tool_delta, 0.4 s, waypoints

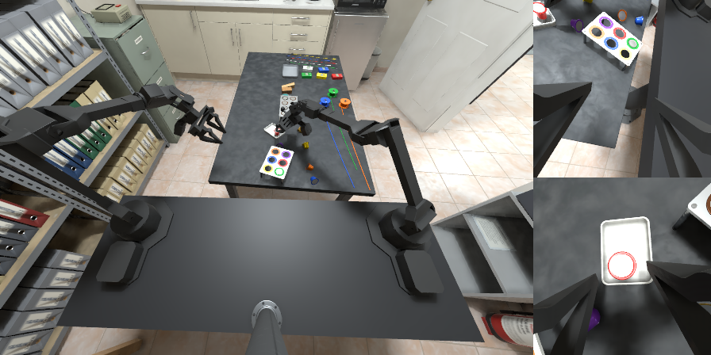R 71 630 703, -40 87 30, 57 -2 82, 54. L -173 485 493, 65 75 -15, -3 -17 -98, 66. Camera 692, 0 84 54, 100 0 0

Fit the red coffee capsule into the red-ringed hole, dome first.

R501500503 L500500500500500500500
